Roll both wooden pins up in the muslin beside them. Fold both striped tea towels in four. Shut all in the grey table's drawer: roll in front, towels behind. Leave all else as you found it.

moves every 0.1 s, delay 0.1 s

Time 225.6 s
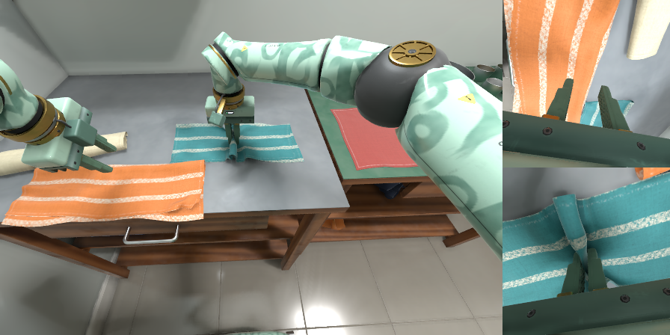C552 R489598350500600501400500500007e545531305 L426581319508595531493469595037e369538253 E497552

R500499500
R500498499
R501497499500500500490
R501495499
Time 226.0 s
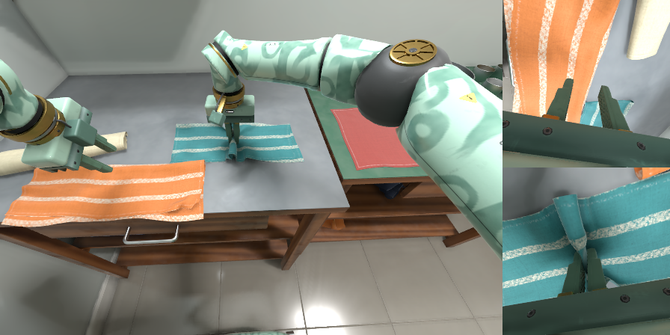C552 R489597350500600501400500500006e545531305 L426581319508595531493469595037e369538253 E497552

R500492499
R499489499
R499485500
R500484499
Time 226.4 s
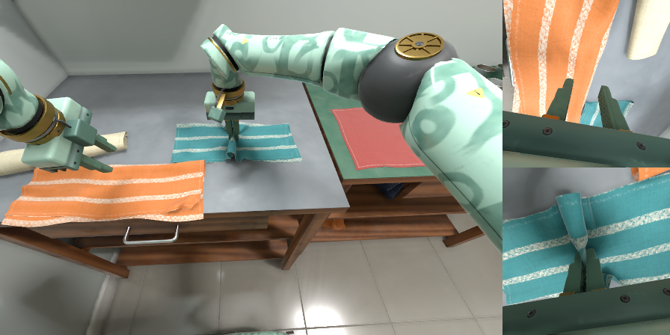C552 R489594350500600501400500500003e545529305 L426581319508595531493469595037e369538253 E497552

R501485499
R501488500
R500492500
R500496499
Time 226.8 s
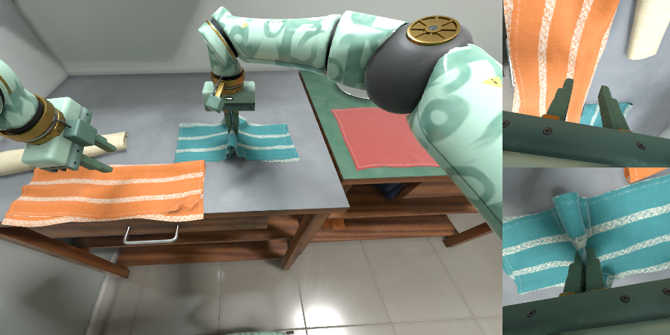C552 R489589350500600501400500500003e545526305 L426581319508595531493469595037e369538253 E497552

R500498499
hold
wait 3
R500498500
R500493499e498497498 L500494499e500492498
